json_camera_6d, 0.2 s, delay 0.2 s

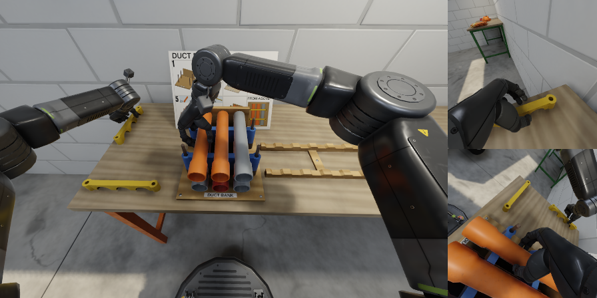R -70 -26 470, 27 63 73, -96 17 22, 35, tips 15 22 124, 24 73 125, 7 73 125, -10 43 55, -22 42 50. L -422 -153 679, 2 21 98, 100 3 -3, 30, tips 15 -24 124, 24 -69 126, 6 -69 126, -10 -40 66, -21 -39 60. Base. Head 1 39. Camera 450, 0 -66 -76
{"right": {"position": [-0.070, -0.026, 0.470], "rotation": [-0.013, 0.760, -0.650, -0.962, 0.169, 0.217], "gripper": 0.035, "thumb": [0.015, 0.022, 0.124], "index": [0.024, 0.073, 0.125], "middle": [0.007, 0.073, 0.125], "ring": [-0.010, 0.043, 0.055], "little": [-0.022, 0.042, 0.050]}, "left": {"position": [-0.422, -0.153, 0.679], "rotation": [0.034, -0.977, 0.209, 0.999, 0.029, -0.026], "gripper": 0.030, "thumb": [0.015, -0.024, 0.124], "index": [0.024, -0.069, 0.126], "middle": [0.006, -0.069, 0.126], "ring": [-0.010, -0.040, 0.066], "little": [-0.021, -0.039, 0.060]}, "base": [0.000, 0.000, 0.000], "head": [0.015, 0.675]}

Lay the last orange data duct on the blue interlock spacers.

{"right": {"position": [-0.070, -0.028, 0.472], "rotation": [-0.012, 0.761, -0.649, -0.962, 0.169, 0.216], "gripper": 0.021, "thumb": [0.018, 0.052, 0.114], "index": [0.022, 0.056, 0.121], "middle": [0.006, 0.056, 0.119], "ring": [-0.010, 0.043, 0.056], "little": [-0.021, 0.041, 0.051]}, "left": {"position": [-0.422, -0.146, 0.687], "rotation": [0.034, -0.977, 0.209, 0.999, 0.029, -0.026], "gripper": 0.030, "thumb": [0.015, -0.024, 0.125], "index": [0.023, -0.070, 0.126], "middle": [0.006, -0.069, 0.126], "ring": [-0.010, -0.040, 0.066], "little": [-0.021, -0.039, 0.060]}, "base": [0.000, 0.000, 0.000], "head": [0.013, 0.673]}
